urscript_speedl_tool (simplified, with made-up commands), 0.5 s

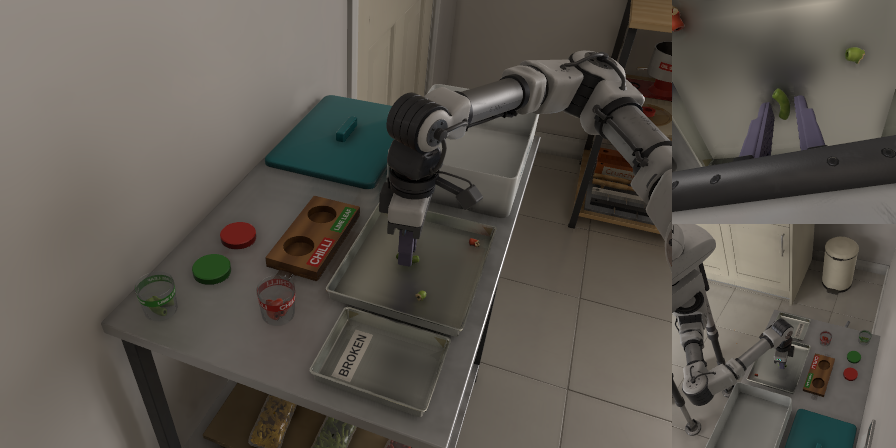R 106 591 682, 1 100 1, -28 1 -96, 24. Base. Camera 616, -1 62 79, 100 1 0

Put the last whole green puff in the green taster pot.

speedl(in_tool([0.000, 0.000, 0.012, 0.00, 0.00, 0.00]), a=5)
rq_move(225)
set_base([0.000, 0.000, 0.000])
